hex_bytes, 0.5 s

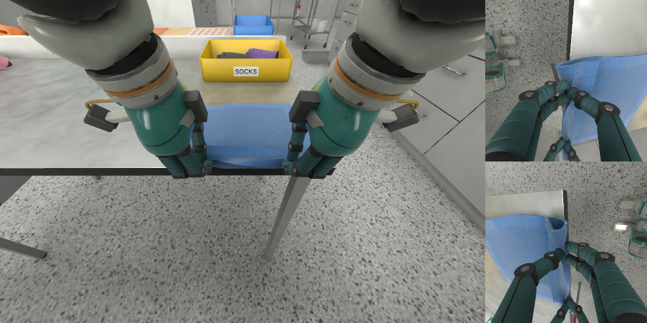R 86 206 189, -10 96 28, 0 28 -96, 0, tips 0 -9 147, 12 6 147, -12 5 148. L -69 208 187, 11 96 25, 0 -25 97, 0, tips 0 10 145, 12 -4 147, -12 -2 146. Base. Head 0 48. Camera 1036, 0 74 67, 100 0 0

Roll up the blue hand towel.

7FC8607E78008008008E38005C9843800A0F82B800A328338037A27E68008008008EC8009E78348005DB8368005FA835800800800800800
